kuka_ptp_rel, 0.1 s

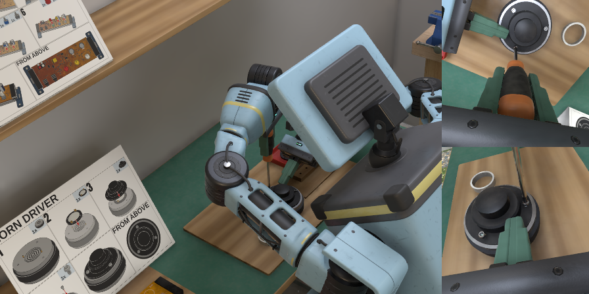R joints 106 53 -80 110 121 -46 -53, 488 -89 68, -1 84 -54, 100 1 1, 0. L joints 138 1 -81 74 -79 103 -90, 506 -48 202, 1 1 -100, -25 97 1, 29. Torso joints 312. Base. Camera -456 1145 1360, 55 -58 -60, -76 -64 -7

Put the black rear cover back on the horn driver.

L: PTP_REL {A1 -0.38, A2 -0.43, A3 0.58, A4 -0.48, A5 -0.51, A6 0.88, A7 -12.16}
L: GRIP(0.0)
